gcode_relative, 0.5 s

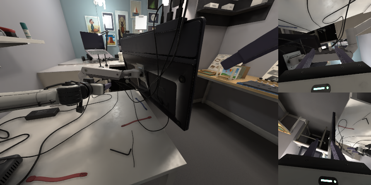R 437 -208 372, 72 21 -66, -42 89 -18, 56. L 658 302 202, 97 11 -22, -9 99 8, 88. Base. Head 7 26. Camera 161 11 400, 89 11 -44, 12 -99 0

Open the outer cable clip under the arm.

T2 G91 G1 X37.9 Y-24.4 Z-0.5 A-1.1 B5.9 C-0.1 S47.6
